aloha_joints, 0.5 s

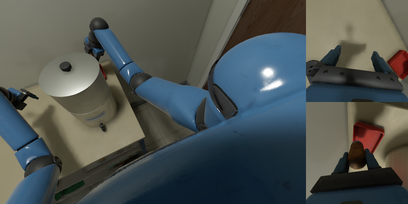R joints -1 50 64 20 -90 -96, 768 -129 144, 37 35 -86, -90 -11 -42, 48. L joints 3 37 88 0 -104 -155, 686 246 123, 34 2 -94, 44 -88 15, 94. Torso joints 569. Base. Head -37 60. Camera 84 -40 698, 40 -30 -87, -61 -80 0
[0.049, 0.643, 1.528, 0.000, -1.821, -2.702, 1.00, -0.015, 0.865, 1.110, 0.349, -1.569, -1.671, 0.51, 0.569, 0.000, 0.000, 0.000, -0.650, 1.050]

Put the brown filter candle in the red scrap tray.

[0.049, 0.642, 1.530, 0.000, -1.822, -2.702, 1.00, -0.047, 0.945, 0.878, 0.523, -1.416, -1.115, 0.40, 0.569, 0.000, 0.000, 0.000, -0.650, 1.050]
